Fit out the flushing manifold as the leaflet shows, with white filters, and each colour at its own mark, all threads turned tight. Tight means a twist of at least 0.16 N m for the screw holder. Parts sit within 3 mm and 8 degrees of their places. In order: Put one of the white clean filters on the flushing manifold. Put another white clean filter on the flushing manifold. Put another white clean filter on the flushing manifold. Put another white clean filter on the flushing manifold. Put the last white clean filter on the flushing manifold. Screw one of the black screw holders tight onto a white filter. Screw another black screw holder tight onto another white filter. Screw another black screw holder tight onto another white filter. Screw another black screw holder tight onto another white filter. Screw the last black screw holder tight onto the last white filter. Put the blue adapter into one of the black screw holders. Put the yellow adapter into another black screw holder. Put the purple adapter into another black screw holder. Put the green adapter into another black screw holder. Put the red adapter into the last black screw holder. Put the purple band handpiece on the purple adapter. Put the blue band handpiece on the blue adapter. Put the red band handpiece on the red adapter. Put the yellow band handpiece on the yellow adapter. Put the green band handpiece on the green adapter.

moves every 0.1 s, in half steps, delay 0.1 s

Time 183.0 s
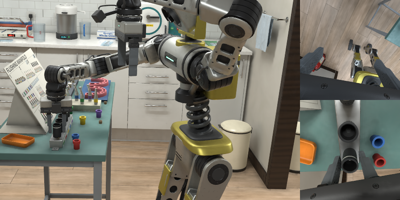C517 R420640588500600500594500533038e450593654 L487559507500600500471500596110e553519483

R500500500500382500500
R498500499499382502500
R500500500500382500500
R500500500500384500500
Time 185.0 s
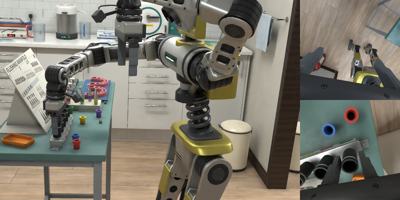C517 R420641588500600500503500400038e447580655 L487559507500600500471500596110e553519483

hold
hold
R500498500500528500500
R500498500500576500500
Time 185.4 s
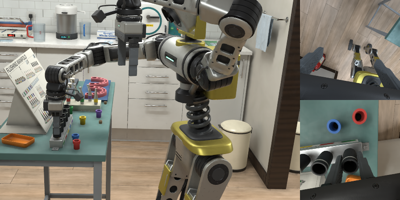C517 R420641588500600500511500401029e447580655 L487559507500600500471500596110e553519483

R500498500500608500500
R500498500500618500500
R500498500500618500500
R500498500500618500500
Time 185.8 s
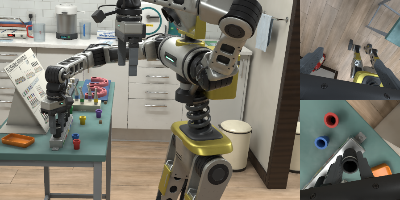C517 R420641588500600500437500422029e447581655 L486559507500600500471500596110e553519483

R500498500500620500500
R500498500500620500500
R500498500498620499500
R500498500498620499500
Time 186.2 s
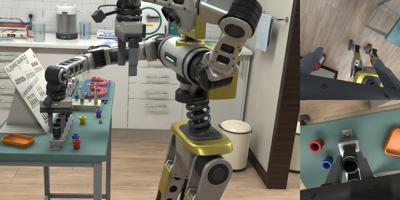C517 R420641588500600500400500500029e447583655 L486559507500600500471500596110e553519483

R500498500500620500500
R500498500500620500500
R500498500500618500500
R500498500500618500500
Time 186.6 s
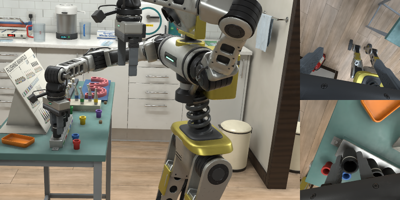C517 R420641588500600500438500578029e448586655 L486559507500600500471500596110e553519483

R500498500500620500500
R500498500500620500500
R500498500500620500500
R500498500500620500500
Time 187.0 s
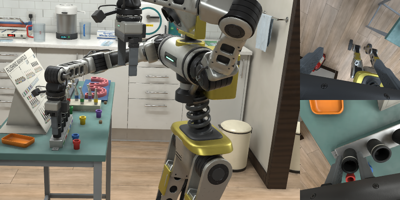C517 R420641588500600500522500597029e448588655 L486559507500600500471500596110e553519483

R500498500500618500500
R500498500500618500500
R500498500500620500500
R500496500500620500500
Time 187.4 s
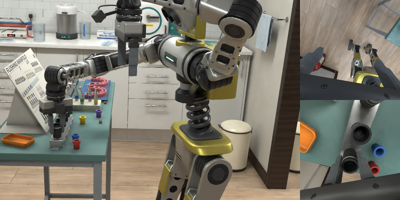C517 R420641588500600500590500544029e449591654 L486559507500600500471500596110e553519483

R500496500500592500500
R500496500500544500500
R500496500500512500500
hold
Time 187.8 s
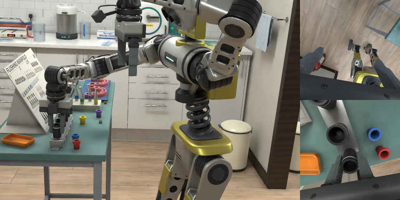C517 R420641589500600500600500492029e450594654 L486559507500600500471500596110e553519483

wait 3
R500494500
R500492500
hold
hold
R501492498500500500510
R501492498500500500509
hold
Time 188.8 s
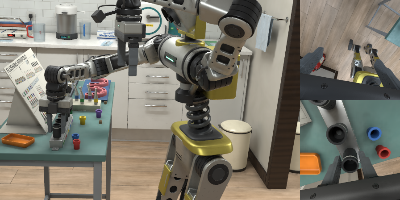C517 R420640588500600500600500491039e450594654 L486559507500600500471500596110e553519483

R502504501
R499504502500474500500
R500502500500426500500
R500500500500392500500
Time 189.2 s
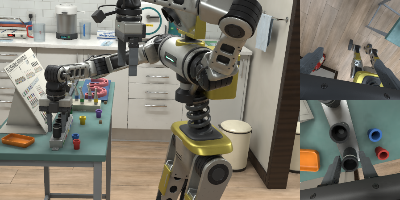C517 R420640588500600500600500507038e450593654 L486559507500600500471500596110e553519483

R502502501500382500500
R500500500500382500500
R500500500500382500500
R500500500500382500500
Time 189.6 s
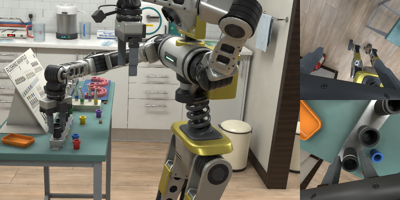C517 R420640588500600500559500581038e449590654 L487559507500600500471500596110e553519483

R500500500500380500500
R500500500500380500500
R499500502499382502500
R500500500500382500500
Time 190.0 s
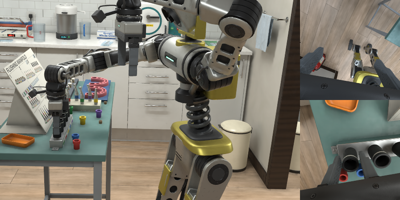C517 R420640588500600500473500596038e448587654 L487559507500600500471500596110e553519483

R500500500500382500500
R500498500500380500500
R502500501500380500500
R500500500500382500500
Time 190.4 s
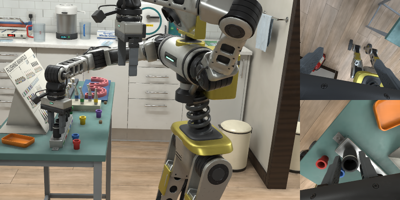C517 R420640588500600500408500540038e447584655 L487559507500600500471500596110e553519483

R500500500500382500500
R500500500498382499500
R500500500498380499500
R498500499500380500500
